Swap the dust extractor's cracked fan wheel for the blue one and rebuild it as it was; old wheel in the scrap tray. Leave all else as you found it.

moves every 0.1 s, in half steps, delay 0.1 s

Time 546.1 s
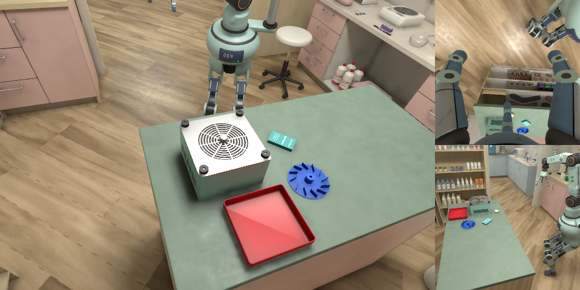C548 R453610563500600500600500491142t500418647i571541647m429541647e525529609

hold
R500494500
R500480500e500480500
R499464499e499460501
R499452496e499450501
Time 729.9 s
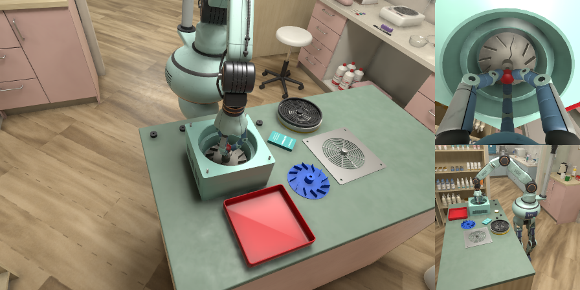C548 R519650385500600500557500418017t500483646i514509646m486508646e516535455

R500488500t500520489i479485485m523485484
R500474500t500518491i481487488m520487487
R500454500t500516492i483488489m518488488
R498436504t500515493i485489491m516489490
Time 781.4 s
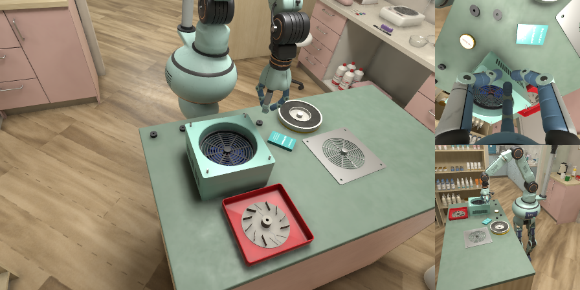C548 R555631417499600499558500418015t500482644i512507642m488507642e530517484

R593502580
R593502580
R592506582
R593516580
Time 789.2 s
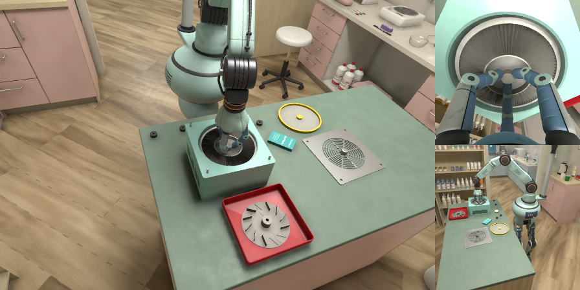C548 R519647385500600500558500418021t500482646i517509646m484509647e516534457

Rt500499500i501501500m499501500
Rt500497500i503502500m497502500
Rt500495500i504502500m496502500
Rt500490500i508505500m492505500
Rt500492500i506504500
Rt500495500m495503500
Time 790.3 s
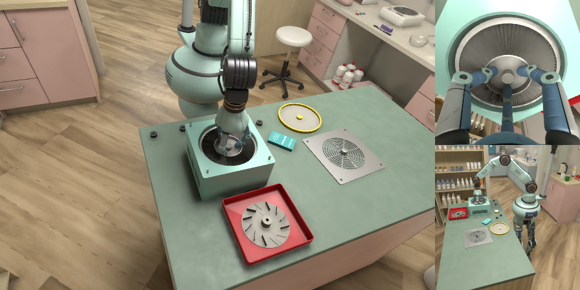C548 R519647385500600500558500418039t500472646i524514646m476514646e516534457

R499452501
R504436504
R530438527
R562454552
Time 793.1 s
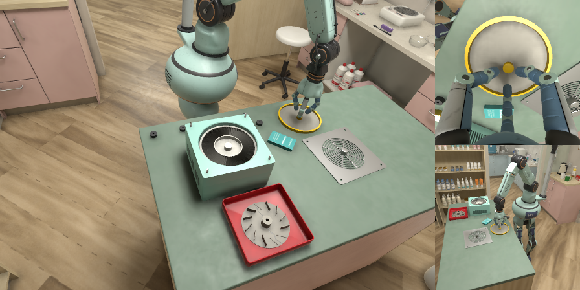C548 R597665452500600500558500418034t500475647i522512647m479512646e559531487

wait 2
R506516503
R508532506
R506536503
R501530501
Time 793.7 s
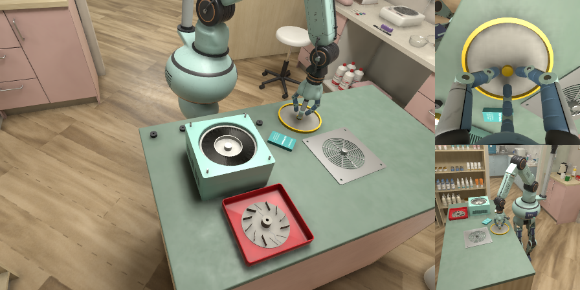C548 R598669453500600500558500418034t500475647i522512647m479512646e562534486

R500518500
hold
Rt500504500i496498500m504498500
hold
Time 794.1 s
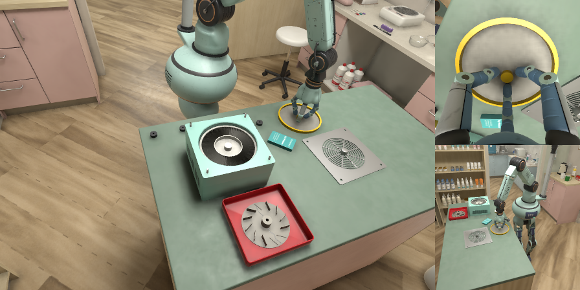C548 R598671453500600500558500418033t500475646i521512646m479512646e563535485

Rt500505500
Rt500504500i496498500m504498500
Rt500504500i496498500m504498500
Rt500504500
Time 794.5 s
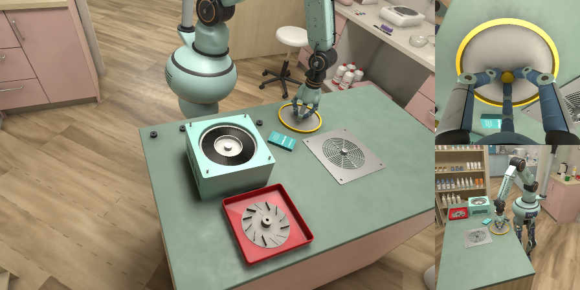C548 R598671453500600500558500418024t500480646i517510646m483510646e563535485

Rt500504500i496498500m499500500
Rt500499500i499500500m501500500
Rt500503498i495497497m506497497
Rt500507496i490494494m512493494
Rt500510496i487493493m514492493
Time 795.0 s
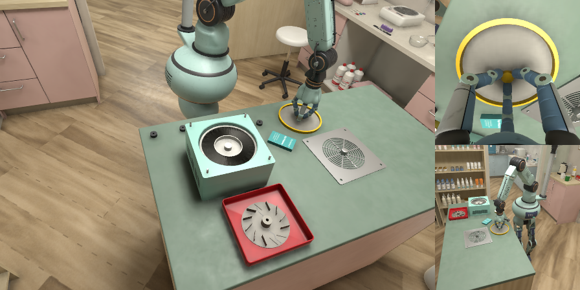C548 R598672453500600500558500418018t500483645i515508645m485509645e563535485

hold
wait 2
R500492500
R500476500
R499448499
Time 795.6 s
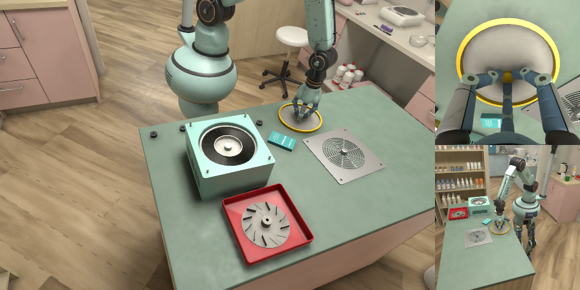C548 R598669453500600500558500418018t500483646i515508645m485509646e562534486

R493424495
R485402489
R477392481
R463394469
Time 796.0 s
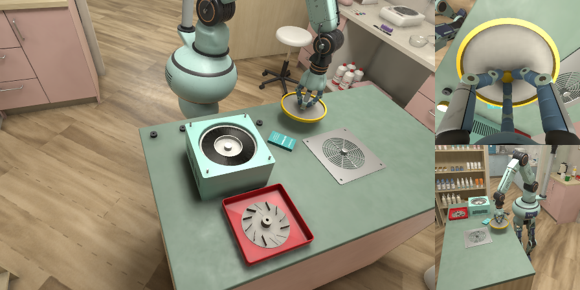C548 R595650451501600500558499418018t500483646i515508645m485509646e552523492

R448404455
R434424444
R422442433
R415464426
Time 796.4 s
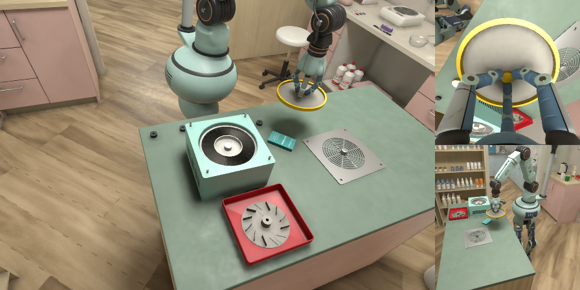C548 R581633439501600500558500418018t500483646i515508645m485509646e539516494

R411482421
R408494421
R408500421
R408500421
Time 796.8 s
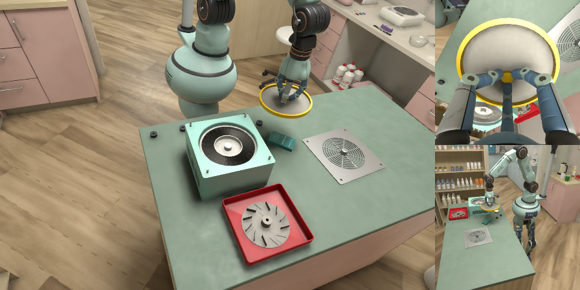C548 R562630422501600500558500418018t500483646i515508645m485509646e532516487

R408502421
R408500421
R407502420
R408502421
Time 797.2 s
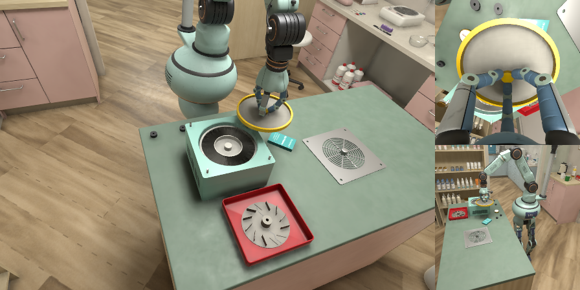C548 R542630405501600500558500418018t500483646i514508645m485509646e525520477

R410504420
R413506423
R419512430
R442522452
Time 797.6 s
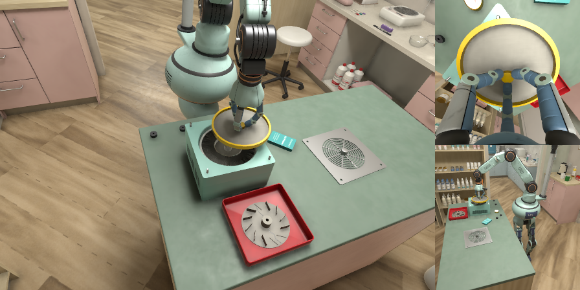C548 R521632387501600500558500418018t500483646i514508645m485509646e517527465

R470528473
R491518490
R497506497
hold
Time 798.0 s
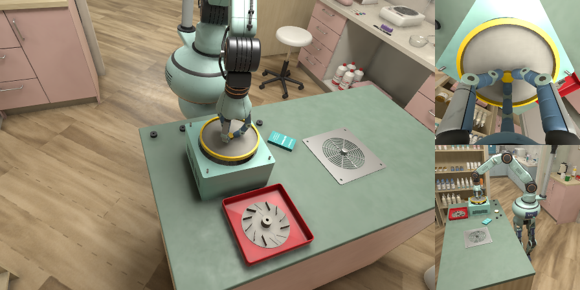C548 R519636385500600500558500418018t500483646i514508645m485509646e515530461

hold
R501500501
hold
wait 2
R500516500
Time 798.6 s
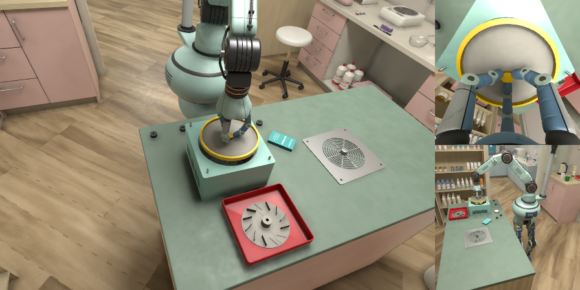C548 R519636385500600500558500418018t500483646i514508645m485509646e515530461

R499534501
R499538501
R500532500
R501518501
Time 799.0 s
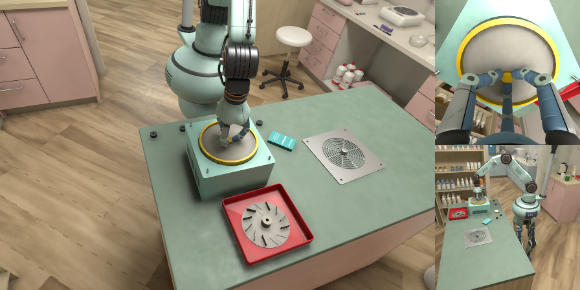C548 R519642385500600500558500418018t500483646i514508645m485509646e516532459

hold
Rt500509496i488495495
R500500500
Rt500507497i491496496m509494496
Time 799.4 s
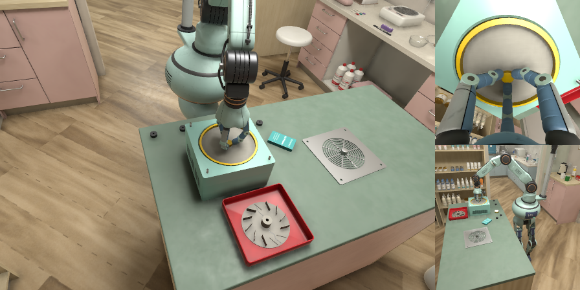C548 R519644386500600500558500418018t500483646i514508646m485509646e516532458

Rt500502499i497498499m503498499
Rt500499500i501500500m499500500
Rt500497500i503501500m498502500
Rt500495500i504502500m496503500
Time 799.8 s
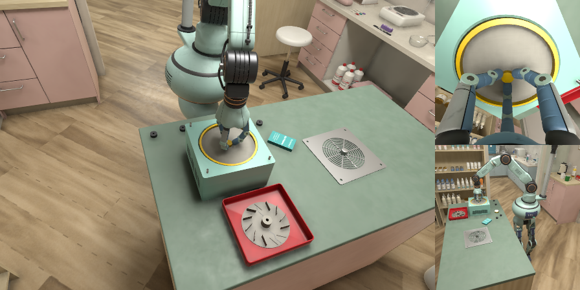C548 R519644385500600500558500418021t500482646i516509646m483509646e516532458

Rt500490500i508505500m492505500
Rt500492500i507504500m494504500
Rm496502500
R500498500
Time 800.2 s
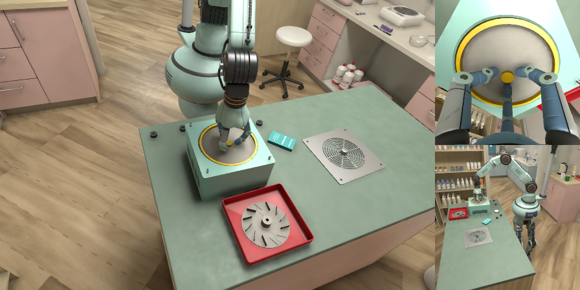C548 R519644385500600500558500418038t500473646i523513646m477514646e516532458

R500488500
R500474500
R504452502
R517438504
